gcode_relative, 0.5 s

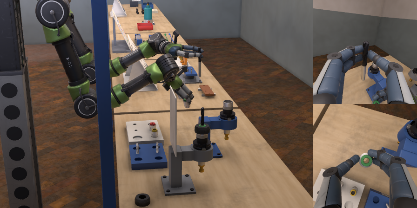R 606 -123 1000, 59 20 -79, 35 -94 3, 21, tips 0 -20 145, 12 14 145, -12 23 147. L 665 -97 1185, 82 -57 -7, -57 -82 0, 5, tips 0 12 144, 12 -10 145, -12 -10 146. Base. Camera 152 -1965 1640, 16 93 -33, 98 -18 -1

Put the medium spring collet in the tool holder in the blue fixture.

T1 G91 G1 X91.3 Y-81.5 Z63.9 A-4.4 B1.4 C-15.1 S6.3
T2 G91 G1 X0.0 Y0.0 Z0.0 A0.0 B0.0 C0.0 S0.0
